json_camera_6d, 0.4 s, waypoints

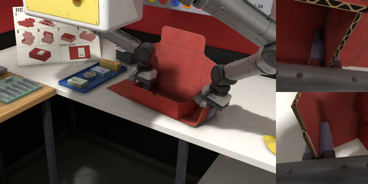R 270 78 1339, -19 80 58, -72 -51 47, 2. L 26 -6 1535, -3 89 45, -75 -31 58, 3. Camera 701, 3 -89 -45
{"right": {"position": [0.270, 0.078, 1.339], "rotation": [-0.665, 0.328, -0.671, -0.723, -0.510, 0.467], "gripper": 0.002}, "left": {"position": [0.026, -0.006, 1.535], "rotation": [-0.659, 0.322, -0.680, -0.752, -0.312, 0.581], "gripper": 0.003}}

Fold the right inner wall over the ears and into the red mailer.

{"right": {"position": [0.256, 0.048, 1.337], "rotation": [-0.664, 0.318, -0.677, -0.746, -0.337, 0.574], "gripper": 0.000}, "left": {"position": [0.025, 0.002, 1.538], "rotation": [-0.653, 0.323, -0.685, -0.757, -0.308, 0.577], "gripper": 0.000}}
